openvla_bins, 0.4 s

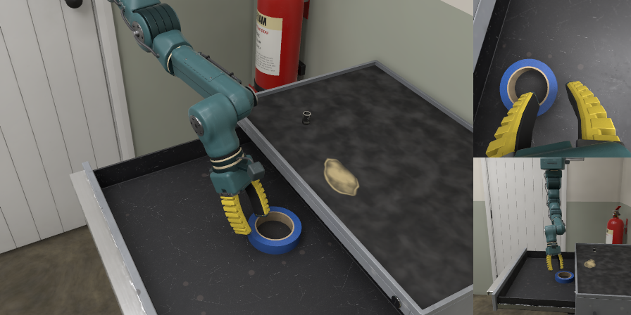R 33 128 1024, 34 87 36, -57 50 -65, 45. Base. Camera 812, 0 -77 -64

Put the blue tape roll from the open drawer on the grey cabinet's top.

130 135 131 129 138 127 123 128 128 128
